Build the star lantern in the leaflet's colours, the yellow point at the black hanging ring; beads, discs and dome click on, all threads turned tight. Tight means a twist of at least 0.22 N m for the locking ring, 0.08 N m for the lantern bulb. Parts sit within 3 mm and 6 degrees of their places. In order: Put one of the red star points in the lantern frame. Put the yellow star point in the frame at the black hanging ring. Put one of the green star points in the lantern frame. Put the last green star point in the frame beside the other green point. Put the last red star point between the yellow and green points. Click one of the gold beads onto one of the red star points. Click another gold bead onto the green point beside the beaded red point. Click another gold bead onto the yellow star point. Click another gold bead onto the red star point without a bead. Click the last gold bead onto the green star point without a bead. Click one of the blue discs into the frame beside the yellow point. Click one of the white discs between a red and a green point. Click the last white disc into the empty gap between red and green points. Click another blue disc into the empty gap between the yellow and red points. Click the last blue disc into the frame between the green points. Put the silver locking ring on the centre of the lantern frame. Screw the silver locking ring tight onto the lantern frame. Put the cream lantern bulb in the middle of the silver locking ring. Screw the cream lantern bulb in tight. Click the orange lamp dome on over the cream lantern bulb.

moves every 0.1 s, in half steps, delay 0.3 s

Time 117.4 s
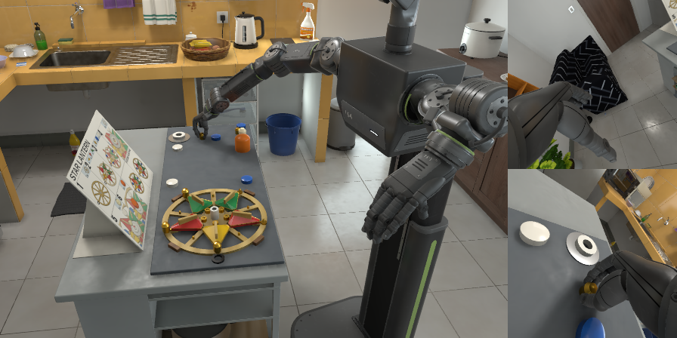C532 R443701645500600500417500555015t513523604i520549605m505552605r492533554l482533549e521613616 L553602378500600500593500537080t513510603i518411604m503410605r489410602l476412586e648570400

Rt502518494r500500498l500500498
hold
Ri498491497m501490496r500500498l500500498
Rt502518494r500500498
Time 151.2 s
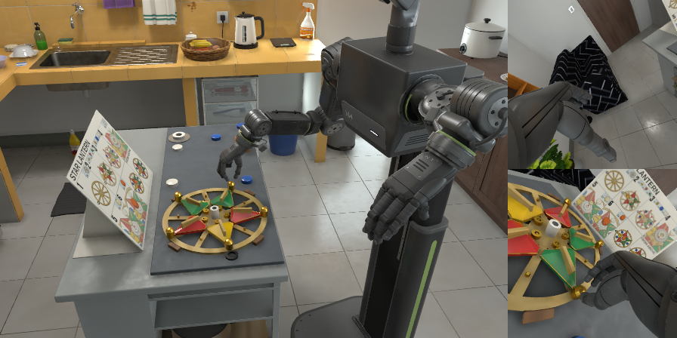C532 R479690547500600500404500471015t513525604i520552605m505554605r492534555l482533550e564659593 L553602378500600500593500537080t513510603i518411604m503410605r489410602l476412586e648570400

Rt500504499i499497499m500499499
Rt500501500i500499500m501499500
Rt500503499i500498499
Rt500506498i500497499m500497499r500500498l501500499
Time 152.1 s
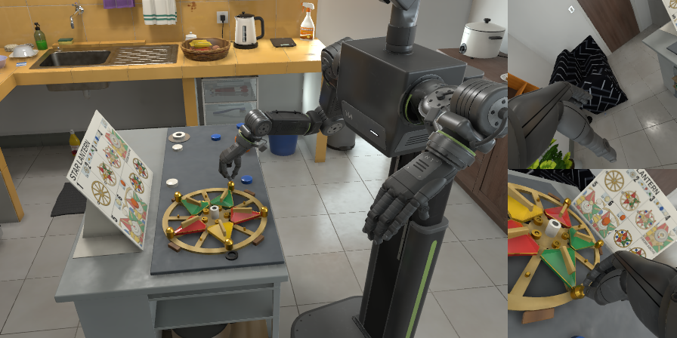C532 R479690547500600500404500471000t513534603i520545605m505546605r492534555l482533549e564659593 L553602378500600500593500537080t513510603i518411604m503410605r489410602l476412586e648570400

R500518500t500503500i500498500m500499500r500500498l501500498
R500516500t500498501i500500501m500502501r500500498l500500498
R502516501t500495502i500502501m501503502r500500502l500499502
R502516501
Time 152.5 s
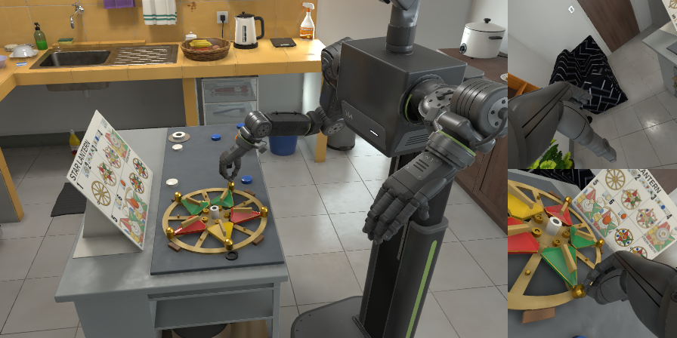C532 R479692548500600501404500471000t513537602i519544604m505544603r492534553l482533548e564659593 L553602378500600500593500537080t513510603i518411604m503410605r489410602l476412586e648570400

R501520503t500497501i501503500
R501520503i501503501r500500502
Ri501504501l500501501
R503518502m500503503
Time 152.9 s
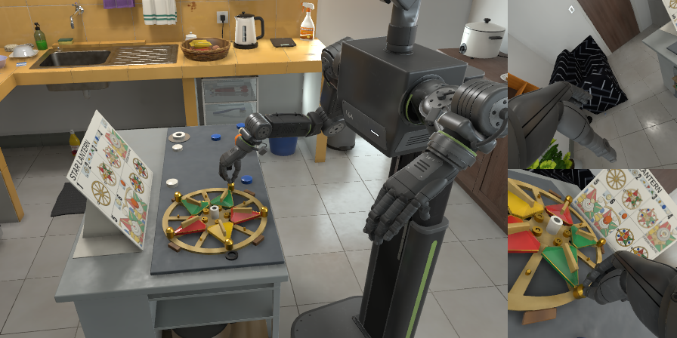C532 R479693547499600500404499471000t513533604i519544605m505545604r492534554l482532549e565659593 L554602378500600500593500537080t513510603i518411604m503410605r489410602l476412586e648570400

Rt500499500i501505502m500504503
R503518502499500497500i501506502
Rm500505503
R502516504t500495500i501510502m501509503
R502508504t500488500i502518502m501516503
R502498504t500481500i502525501m501524503
R499490502t500482500i500530500m500532502
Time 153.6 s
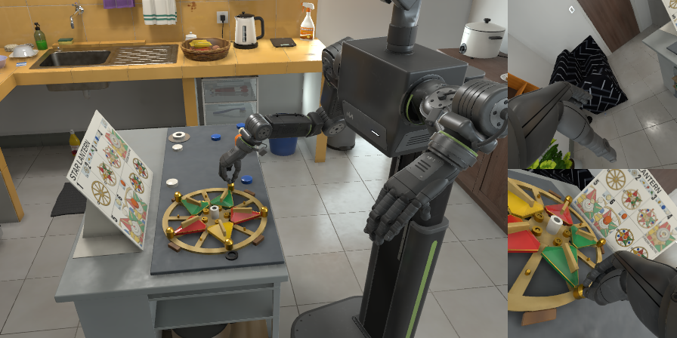C532 R479693547498600500404499471000t513532604i519544604m505545604r492534556l482533550e565659593 L554602378500600500593500537080t513510603i518411604m503410605r489410602l476412586e648570400

R497480501t500484500i499516499m500529499
R500478500i499505500m499509499
R502480504m500497499
R499478512
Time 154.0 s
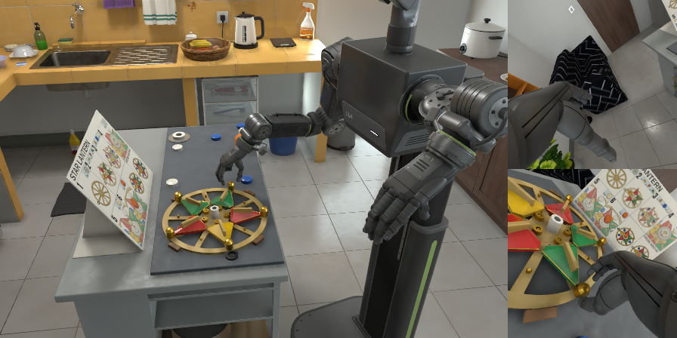C532 R479693548500600500404500471045t512514604i520571605m506572606r492534556l482533550e565659593 L553602378500600500593500537080t513510603i518411604m503410605r489410602l476412586e648570400

R496476528i500499500m500495500
R486480565i500499500
R479488604
R471496642
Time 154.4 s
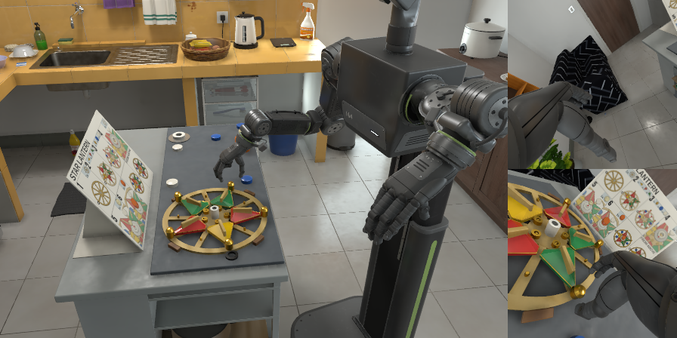C532 R479689548500600500404500471054t512506604i520573605m505574605r492534556l482533550e564659594 L554602378500600500593500537080t513510603i518411604m503410605r489410602l476412586e648570400

R467498663
R463500675
R463500679
R462502681
